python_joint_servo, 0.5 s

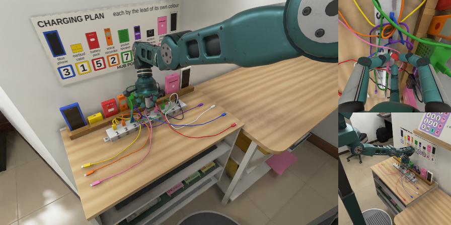R joints 1 56 22 14 -111 23, 579 14 69, 6 -2 -100, 92 -39 6, 24, tips 0 -20 153, 18 10 153, -17 10 152. Torso joints 741. Base. Camera 10 283 592, 61 -42 -67, -55 -83 1
arm.servo_j([0.015, 0.980, 0.376, 0.240, -1.946, 0.401])
arm.gripper.move(0.024)
arm.move_thumb(0.000, -0.020, 0.153)
arm.move_index(0.018, 0.010, 0.153)
arm.move_middle(-0.017, 0.010, 0.152)
torso.move(0.741)
base.move(0.000, 0.000, 0.000)

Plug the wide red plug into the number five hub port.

arm.servo_j([0.017, 0.989, 0.360, 0.238, -1.940, 0.398])
arm.move_thumb(0.000, -0.021, 0.153)
arm.move_middle(-0.018, 0.010, 0.153)
torso.move(0.735)
